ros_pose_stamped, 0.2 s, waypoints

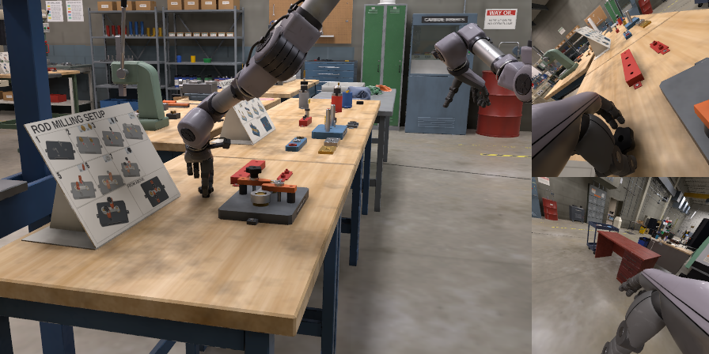R 419 -300 241, 34 -7 -94, -2 -100 7, 96, tips 15 -12 123, 26 105 124, 5 106 125, -16 106 122, -40 102 103. L 384 552 26, 0 0 -100, -97 25 0, 54, tips 15 -13 124, 24 -81 125, 5 -81 125, -11 -40 66, -27 -37 59. Base. Camera -1075 796 440, 93 -27 -25, -28 -96 0
right_pose: {position: {x: 0.4191, y: -0.2998, z: 0.2407}, orientation: {x: 0.985, y: -0.002, z: 0.170, w: 0.034}}
right_gripper: {position: 0.0960}
right_thumb: {thumb_x: 0.0151, thumb_y: -0.0121, thumb_z: 0.1231}
right_index: {index_x: 0.0259, index_y: 0.1055, index_z: 0.1244}
right_middle: {middle_x: 0.0050, middle_y: 0.1064, middle_z: 0.1253}
right_ring: {ring_x: -0.0161, ring_y: 0.1063, ring_z: 0.1217}
right_little: {little_x: -0.0397, little_y: 0.1021, little_z: 0.1032}
left_pose: {position: {x: 0.3836, y: 0.5517, z: 0.0260}, orientation: {x: -0.614, y: 0.790, z: -0.002, w: 0.000}}
left_gripper: {position: 0.0535}
left_thumb: {thumb_x: 0.0152, thumb_y: -0.0127, thumb_z: 0.1243}
left_index: {index_x: 0.0236, index_y: -0.0810, index_z: 0.1253}
left_middle: {middle_x: 0.0050, middle_y: -0.0813, middle_z: 0.1254}
left_ring: {ring_x: -0.0113, ring_y: -0.0402, ring_z: 0.0660}
left_little: {little_x: -0.0270, little_y: -0.0375, little_z: 0.0592}
base: {forward: 0.0000, left: 0.0000, turn_left: 0.000}

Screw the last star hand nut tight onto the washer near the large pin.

right_pose: {position: {x: 0.4192, y: -0.2999, z: 0.2410}, orientation: {x: 0.984, y: -0.003, z: 0.174, w: 0.037}}
right_thumb: {thumb_x: 0.0150, thumb_y: -0.0120, thumb_z: 0.1231}
right_index: {index_x: 0.0259, index_y: 0.1054, index_z: 0.1244}
right_middle: {middle_x: 0.0050, middle_y: 0.1063, middle_z: 0.1253}
right_ring: {ring_x: -0.0161, ring_y: 0.1062, ring_z: 0.1218}
right_little: {little_x: -0.0397, little_y: 0.1020, little_z: 0.1032}
left_pose: {position: {x: 0.3830, y: 0.5521, z: 0.0260}, orientation: {x: -0.614, y: 0.790, z: 0.001, w: 0.002}}
left_gripper: {position: 0.0532}
left_thumb: {thumb_x: 0.0154, thumb_y: -0.0130, thumb_z: 0.1243}
left_index: {index_x: 0.0236, index_y: -0.0799, index_z: 0.1253}
left_middle: {middle_x: 0.0050, middle_y: -0.0803, middle_z: 0.1254}
left_ring: {ring_x: -0.0114, ring_y: -0.0402, ring_z: 0.0658}
left_little: {little_x: -0.0272, little_y: -0.0374, little_z: 0.0588}
base: {forward: 0.0002, left: -0.0001, turn_left: -0.001}
